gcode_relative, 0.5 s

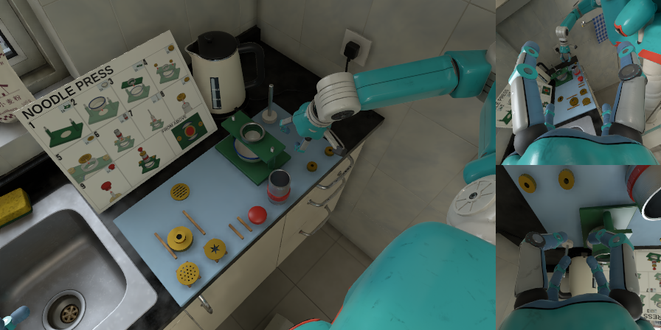R 403 -422 140, 38 -13 -92, 79 56 25, 44, tips 0 -30 122, 28 0 122, 0 28 122, -27 0 122. L 364 188 342, -22 -97 -14, -93 16 34, 126, tips 0 73 123, 73 0 123, 0 -73 123, -73 0 123. Base. Camera 158 40 771, 37 -41 -83, -76 -65 -1

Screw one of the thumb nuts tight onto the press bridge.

T1 G91 G1 X-43.9 Y-16.7 Z-62.9 A5.9 B19.9 C35.8 S36.7
T1 M100 (thumb) 0.0 5.6 -0.7
T1 M100 (index) -6.6 0.0 -0.9
T1 M100 (middle) 0.0 -6.6 -0.9
T1 M100 (ring) 6.6 0.0 -0.9
